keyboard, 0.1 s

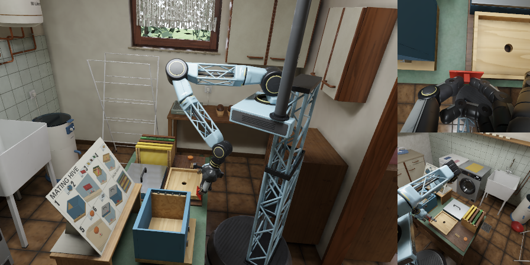R 64 884 1077, -32 95 3, 7 -1 100, 9, tips 0 -11 175, 30 126 155, 0 21 176, -30 -25 119. Camera 1012, 2 45 89, 100 -6 0

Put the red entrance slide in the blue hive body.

> f1 s21 j4 x9
